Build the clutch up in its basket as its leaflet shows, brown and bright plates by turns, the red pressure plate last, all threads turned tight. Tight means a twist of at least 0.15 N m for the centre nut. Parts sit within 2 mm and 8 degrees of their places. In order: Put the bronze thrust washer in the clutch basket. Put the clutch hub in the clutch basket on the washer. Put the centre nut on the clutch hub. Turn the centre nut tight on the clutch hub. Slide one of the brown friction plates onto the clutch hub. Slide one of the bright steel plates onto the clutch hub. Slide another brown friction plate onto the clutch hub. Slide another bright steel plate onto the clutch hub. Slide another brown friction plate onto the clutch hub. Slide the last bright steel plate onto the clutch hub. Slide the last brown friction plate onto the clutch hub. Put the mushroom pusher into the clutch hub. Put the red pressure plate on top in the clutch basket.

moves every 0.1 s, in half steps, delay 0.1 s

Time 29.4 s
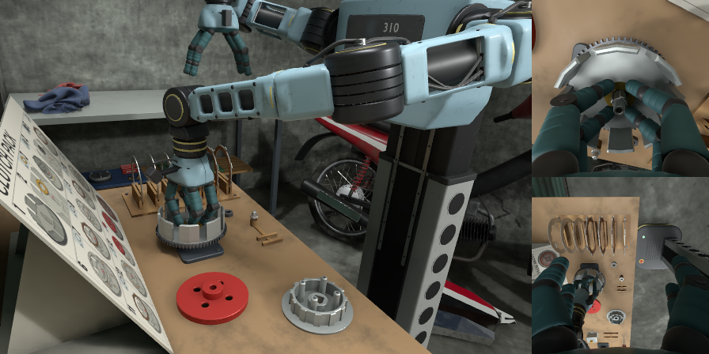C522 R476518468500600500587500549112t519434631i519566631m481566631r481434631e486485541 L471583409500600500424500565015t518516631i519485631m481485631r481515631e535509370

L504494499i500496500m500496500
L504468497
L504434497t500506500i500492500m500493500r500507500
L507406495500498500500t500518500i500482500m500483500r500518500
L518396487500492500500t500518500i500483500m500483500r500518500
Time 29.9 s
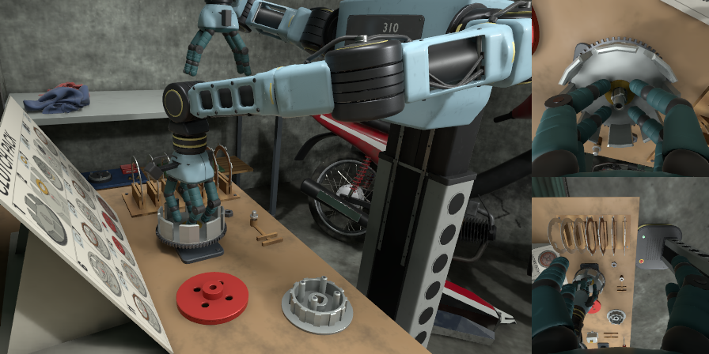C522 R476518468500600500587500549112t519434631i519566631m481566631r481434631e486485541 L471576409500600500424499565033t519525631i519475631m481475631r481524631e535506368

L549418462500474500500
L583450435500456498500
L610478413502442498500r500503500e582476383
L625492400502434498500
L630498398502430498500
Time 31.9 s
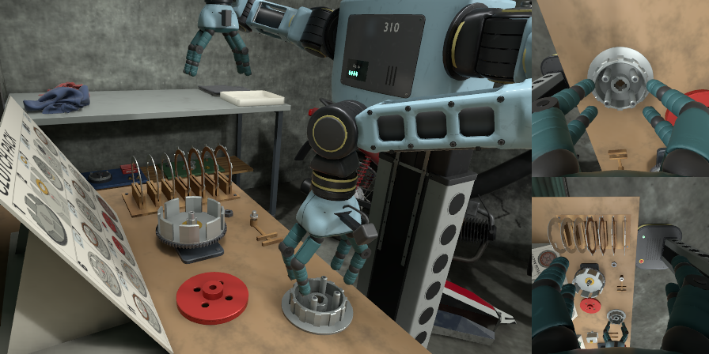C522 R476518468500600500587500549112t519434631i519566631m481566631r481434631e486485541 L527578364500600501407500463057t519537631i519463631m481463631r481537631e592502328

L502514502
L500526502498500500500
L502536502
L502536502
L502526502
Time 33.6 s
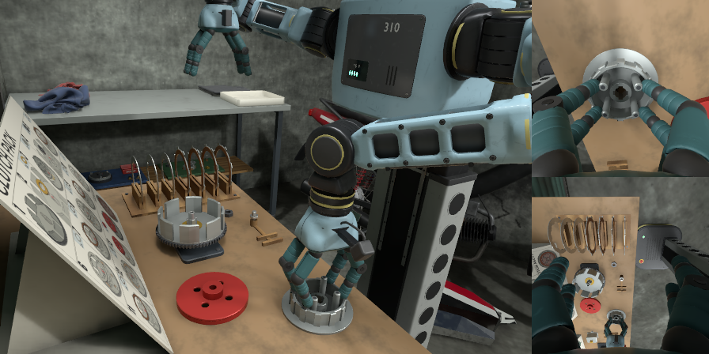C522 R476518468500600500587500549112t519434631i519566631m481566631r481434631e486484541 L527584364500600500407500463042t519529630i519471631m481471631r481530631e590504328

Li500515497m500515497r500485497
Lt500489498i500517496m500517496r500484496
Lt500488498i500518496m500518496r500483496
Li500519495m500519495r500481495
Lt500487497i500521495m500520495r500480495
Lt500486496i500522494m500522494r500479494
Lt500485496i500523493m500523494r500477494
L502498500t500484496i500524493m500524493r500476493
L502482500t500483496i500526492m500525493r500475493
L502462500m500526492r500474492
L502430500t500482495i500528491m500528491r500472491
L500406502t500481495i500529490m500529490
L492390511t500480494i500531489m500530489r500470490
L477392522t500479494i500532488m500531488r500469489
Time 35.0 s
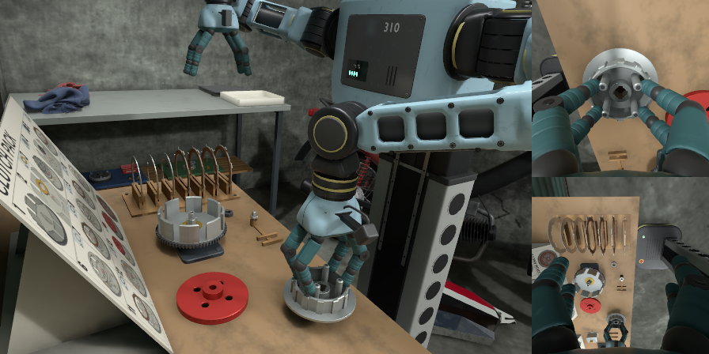C522 R476518468500600500587500549112t519434631i519566631m481566631r481434631e486484541 L527575364500600500407500463042t519529630i519471631m481471631r481529631e593500328

L450416542500498500500e436468505
L424444562500496500500
L406470577500494500500
L398484586500492500500
L394492589500492500500
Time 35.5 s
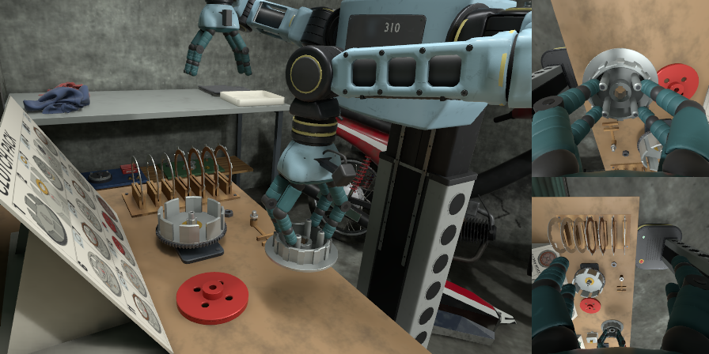C522 R476518468500600500587500549112t519434631i519566631m481566631r481434631e485485541 L516562373500600499408500461042t519529630i519471631m481471631r481529631e576496331

L394496591500492502500
L392496591500492502500
L392498589
L392498589500494502500
L392498589501494504500
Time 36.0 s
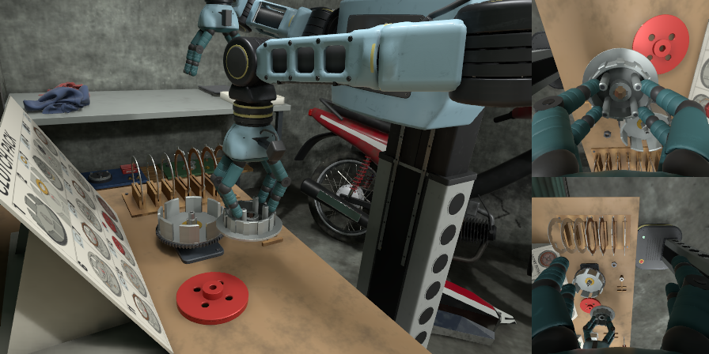C522 R476518468500600500587500549112t519434631i519566631m481566631r481434631e486485541 L493561391501600499410501456042t519529630i519471631m481471631r481529631e552498344

L394498589501492504500
L398500586501492504500
L412516574
L432530559
L459530536501498504500
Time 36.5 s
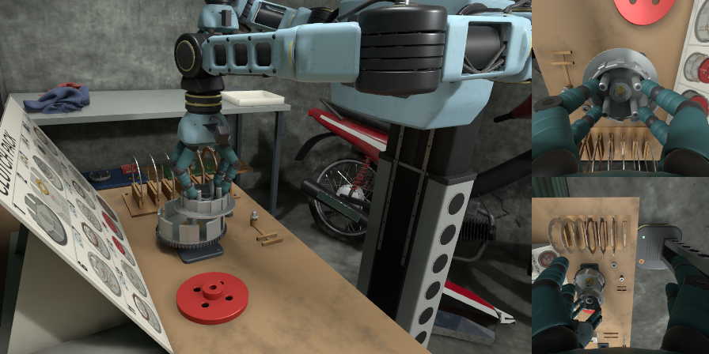C522 R476518468500600500587500549112t519434631i519566631m481566631r481434631e486485541 L474563406501600499412501452042t519529630i519471631m481471631r481529631e537500363

L480520517
L495508505500498502500
hold
hold
L502498500500500502500
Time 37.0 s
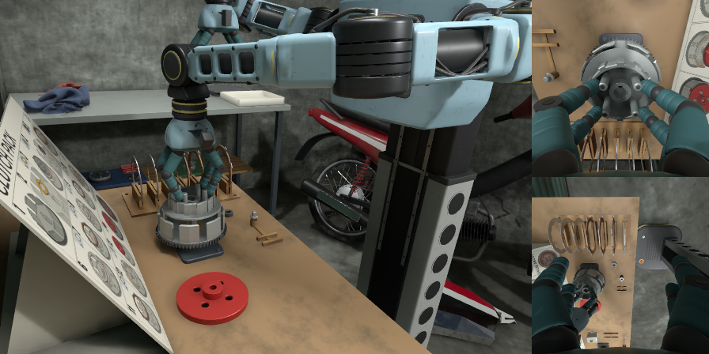C522 R476518468500600500587500549112t519434631i519566631m481566631r481434631e486484541 L471566408500600500413500451042t519529630i519471631m481471631r481529631e535501367

hold
hold
hold
L504502497
L502506498502500500500
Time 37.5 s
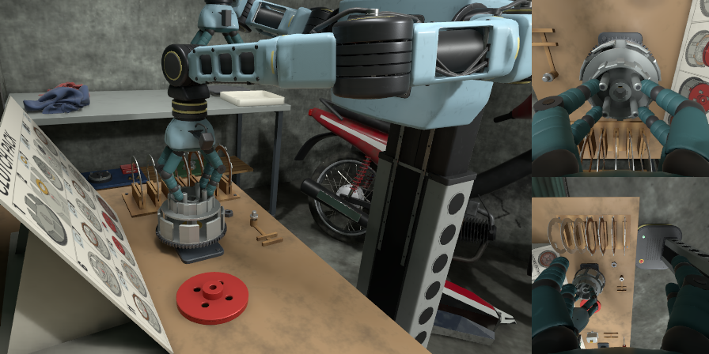C522 R476518468500600500587500549112t519434631i519566631m481566631r481434631e486485541 L471566408500600500413500452042t519529630i519471631m481471631r481529631e535501366

L502510498
L502512500
L504512499
L504512499
L504512499
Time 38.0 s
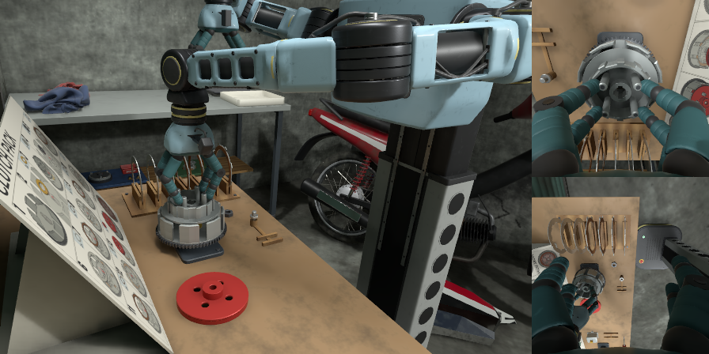C522 R476518468500600500587500549112t519434631i519566631m481566631r481434631e486485541 L471568408500600501413500452042t519529630i519471631m481471631r481529631e535503367

L502512500
L502512500
L502512500
L504510499
L504510499
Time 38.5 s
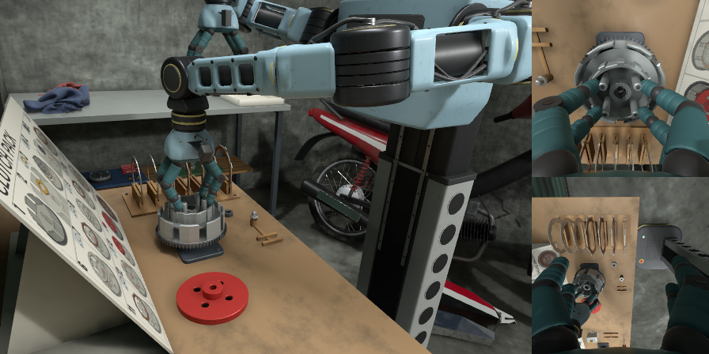C522 R476518468500600500587500549112t519434631i519566631m481566631r481434631e486485541 L471571408500600501413500451042t519529630i519471631m481471631r481529631e535504367

L504512499
L504512499
L504514499
L502512500
L502512500
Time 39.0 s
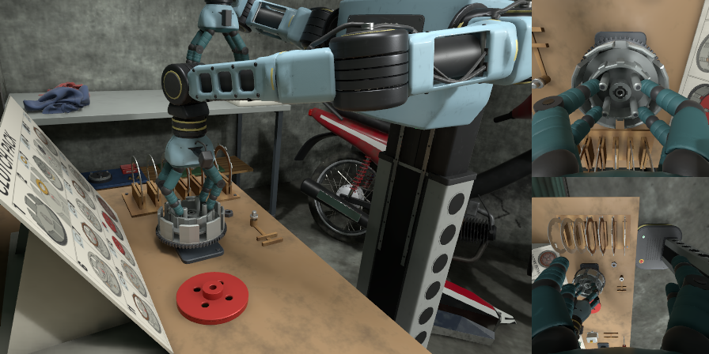C522 R476518468500600500587500549112t519434631i519566631m481566631r481434631e486485541 L471574408500600501413500452042t519529630i519471631m481471631r481529631e535506367

L502510500
L504508499
hold
hold
hold
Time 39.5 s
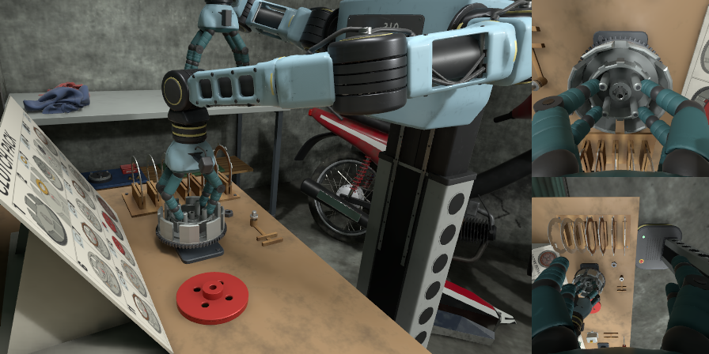C522 R476518468500600500587500549112t519434631i519566631m481566631r481434631e486485541 L471576408500600501413500452043t519529631i519471631m481471631r481529631e535506368

Lt500489498i500517496m500517496r500484496
Lt500499500i500499500m500499500r500499500
Lt500502500i500498500m500498500r500502500
Lt500504500i500496500m500496500r500504500
Lt500504500i500497500m500497500r500504500
Li500497500
Lt500502500m500498500
L502500498i500498500
Li500498500r500501500
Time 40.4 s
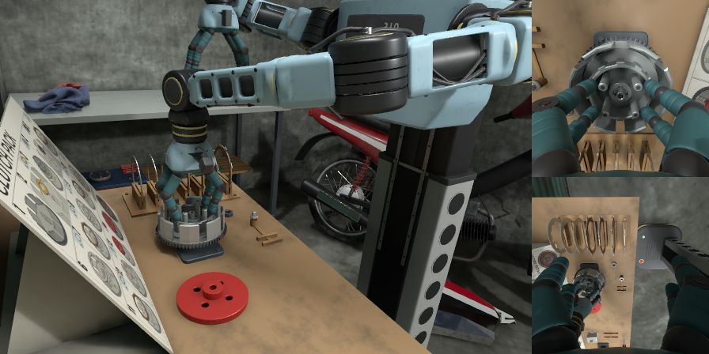C522 R476518468500600500587500549112t519434631i519566631m481566631r481434631e486485541 L471576408500600501413500452053t519534631i519465631m481465631r481534631e535506368

hold
L502482500r500501500
L502450500r500501500
L507430505500516500500t500488500i500512500m500512500r500488500
L515436516500542500500
L525456529500570500500t500488500i500512500m500512500r500488500
L530478536500592500500t500497500i500506499m500506499r500495499
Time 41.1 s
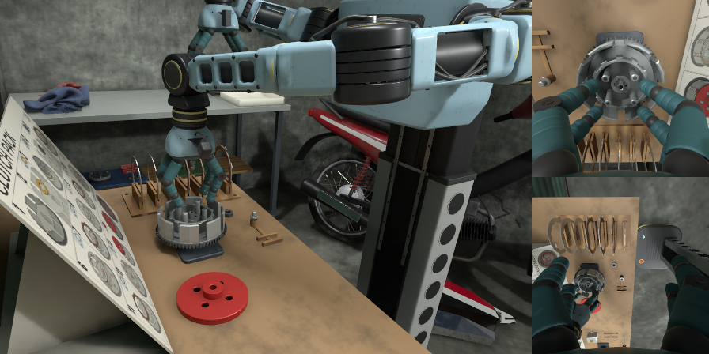C522 R476518468500600500587500549112t519434631i519566631m481566631r481434631e486485541 L472567409500600501408500461034t519524631i519474631m481475631r481525631e535502366

L534490539500604500500t500489497i500518495m500518495r500482495
L535496543500610500500t500498500i500503500m500503500r500497500
L537498543500612500500t500491497i500512496m500513496r500487496
L537498543500612500500t500503501i500495502m500495502r500505502
L535498543500612500500t500503502
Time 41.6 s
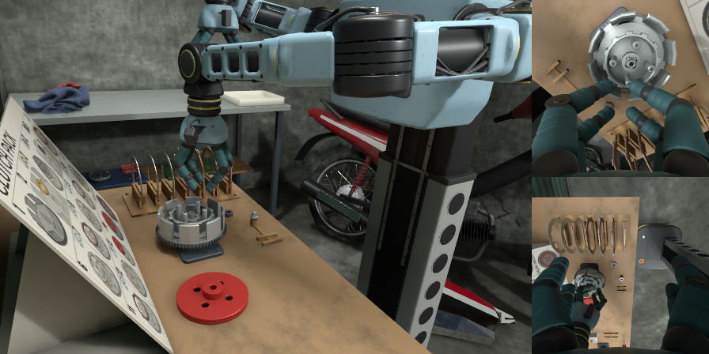C522 R476518468500600500587500549112t519434631i519566631m481566631r481434631e486485541 L478565417500600500404500528012t519515629i519487628m481488628r481512628e535501367

L535498543500612500500
L535500543500612500500m500496501
L535500543500612500500
L535500543500612500500
L537502543500612500500
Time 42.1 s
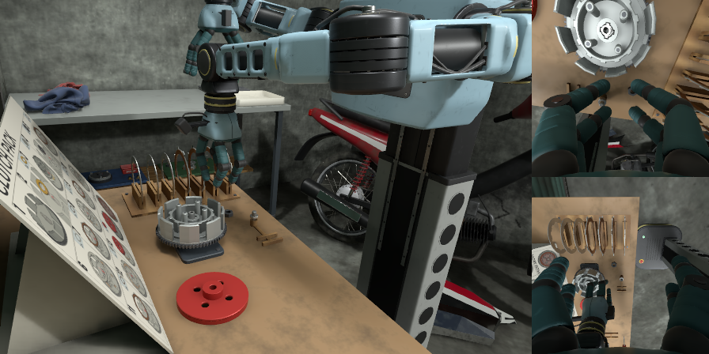C522 R476518468500600500587500549112t519434631i519566631m481566631r481434631e486485541 L484566426500600500448500586022t519519631i519481631m481481631r481519631e534501369

L535508543500608500500
L534516539500602500500
L529534532500586500500
L522556525500568500500
L515578516502544500500
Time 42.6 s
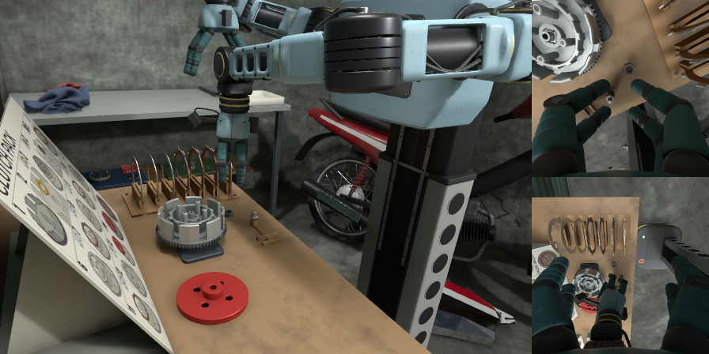C522 R476518468500600500587500549112t519434631i519566631m481566631r481434631e485484541 L490570434500600500517501599023t519519631i519481631m481481631r481519631e533502372

L509596509500524500500
L507588505
L504560501
L504530499
hold
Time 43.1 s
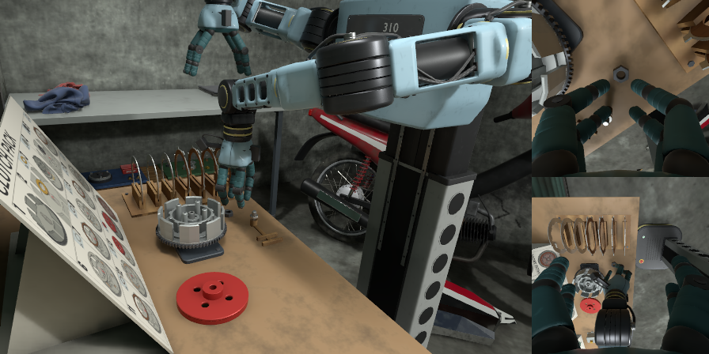C522 R476518468500600500587500549112t519434631i519566631m481566631r481434631e485484541 L491584435500600499527501596023t519519631i519481631m481481631r481519631e533509374

hold
hold
hold
L502510500502498500500
L502522500502496500500
L504530499
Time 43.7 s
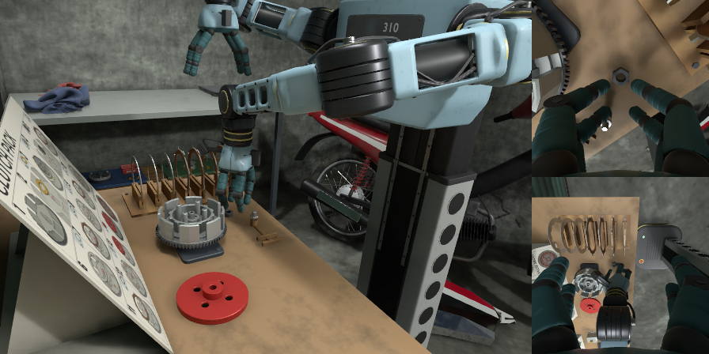C522 R476518468500600500587500549112t519434631i519566631m481566631r481434631e485484541 L491585435500600500527500596023t519519631i519481631m481481631r481519631e533510374

L504530499
L502520500
hold
L502504500
hold
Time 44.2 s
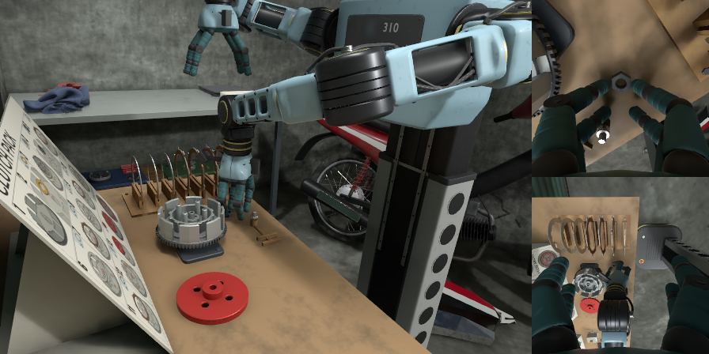C522 R476518468500600500587500549112t519434631i519566631m481566631r481434631e485484541 L491590435500600500525500597023t519519631i519481631m481481631r481519631e533512375

hold
hold
Lt500494499i500504500m500504500r500496500
hold
Lt500495500m500504500r500496500
Lt500501500i500499500m500504500r500496500
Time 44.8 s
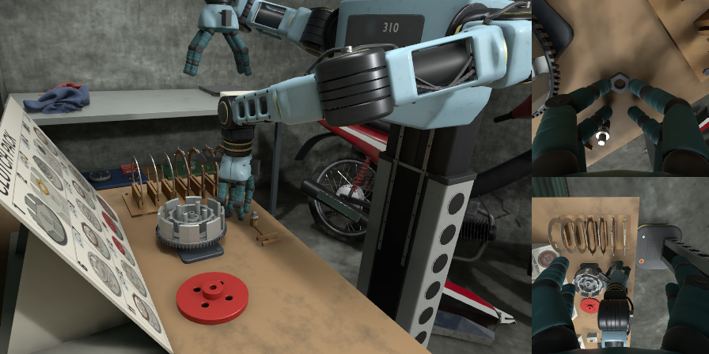C522 R476518468500600500587500549112t519434631i519566631m481566631r481434631e485484541 L491590435500600500525500597016t519515631i519482631m481484631r481515631e533512375

Lm500504500r500496500
Lm500504500r500496500
Lm500504500r500496500
Lm500504500r500496500
Lm500504500r500496500
Lm500504500r500496500
Lm500504500r500496500
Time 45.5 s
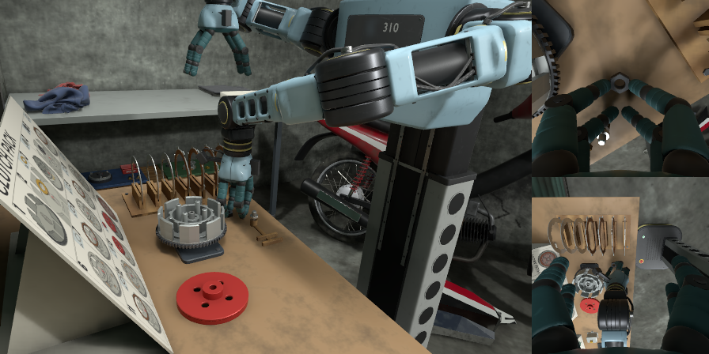C522 R476518468500600500587500549112t519434631i519566631m481566631r481434631e485484541 L491590435500600500525500597019t519517631i519481631m481493631r481507631e533512375

Lt500499500i500501500m500501500r500499500
Lt500493498i500510497m500509496r500491496
Lt500487495i500519492m500518490r500483490
Lt500493497i500511496m500511494r500489494
Lt500498500i500504499m500507497r500493497
Lt500499500i500504499m500508496r500492496
Lt500498500i500505499m500510496r500490496
